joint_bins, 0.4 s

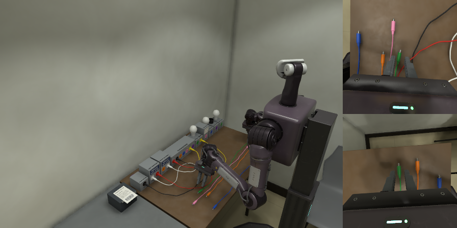R joints -11 10 26 110 -35 -98 100, 370 -446 61, 1 -34 -94, -100 -2 0, 22. L joints -10 11 -11 116 -30 -112 130, 367 231 64, 0 35 -94, 100 0 0, 22. Torso joints 752. Base. Camera -244 1229 1132, 56 -68 -47, -77 -64 -1

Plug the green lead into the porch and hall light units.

122 145 110 108 137 148 146 42 124 144 118 115 122 156 129 42 128 128 128 128
